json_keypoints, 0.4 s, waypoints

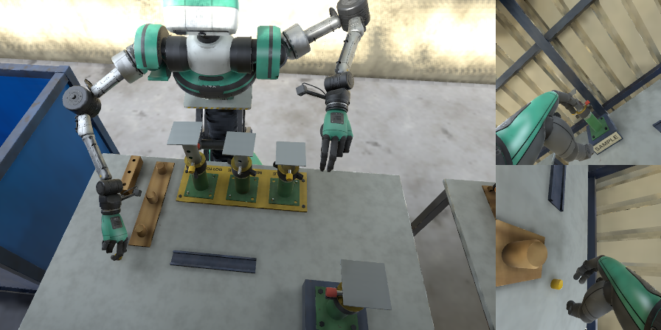R 650 -309 64, 43 -45 -79, 73 69 0, 40, tips 15 19 124, 23 75 125, 7 74 126, -10 41 66, -21 39 60. L 489 365 393, 48 -5 -88, -87 9 -48, 66, tips 15 -6 124, 24 -87 125, 6 -88 125, -10 -40 66, -21 -39 60. Base. Camera 1003 185 1074, -58 -4 -81, -5 100 -1
{"right": {"points": [599.3, -255.7, 158.5, 628.6, -329.8, 63.9, 672.2, -288.5, 64.1], "thumb": [14.7, 19.4, 124.1], "index": [23.4, 74.7, 125.4], "middle": [6.6, 74.1, 125.5], "ring": [-9.7, 40.5, 65.7], "little": [-21.4, 39.1, 59.8]}, "left": {"points": [431.2, 371.3, 498.1, 450.9, 369.0, 372.1, 526.2, 361.4, 413.6], "thumb": [15.1, -6.0, 124.2], "index": [24.0, -87.0, 125.3], "middle": [6.1, -87.5, 125.2], "ring": [-10.1, -39.7, 66.1], "little": [-21.2, -39.2, 59.8]}, "base": [0.0, 0.0, 0.000]}

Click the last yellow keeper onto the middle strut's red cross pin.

{"right": {"points": [604.7, -253.0, 126.1, 634.0, -327.1, 31.5, 677.7, -285.8, 31.7], "thumb": [14.8, 19.0, 124.9], "ring": [-9.7, 40.5, 65.1], "little": [-20.9, 38.8, 59.5]}, "left": {"points": [431.0, 371.3, 498.2, 450.7, 369.0, 372.2, 526.0, 361.4, 413.7], "index": [24.0, -87.2, 125.3], "middle": [6.1, -87.7, 125.2], "ring": [-10.2, -40.1, 66.8], "little": [-20.9, -39.3, 59.5]}, "base": [0.2, 0.1, 0.000]}
